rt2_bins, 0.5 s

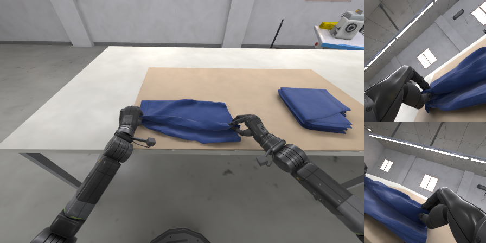R 521 -274 52, 67 42 -61, 63 10 77, 0, tips 17 33 124, 22 48 125, 4 48 126, -13 47 122, -27 49 109. L 625 128 46, 76 -8 -65, -64 7 -76, 1, tips 15 -32 124, 21 -47 125, 8 -48 126, -12 -47 122, -28 -49 109. Base. Head -6 38. Camera 146 -10 480, 69 -8 -72, -10 -99 1

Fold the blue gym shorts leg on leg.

0 119 129 128 128 128 128 255 128 128 128 128 128 128 128 128 128 128 128 128 128 128 128 120 129 129 128 128 128 255 128 128 128 128 128 128 128 128 128 128 128 128 128 128 128 128 128 128 128 128
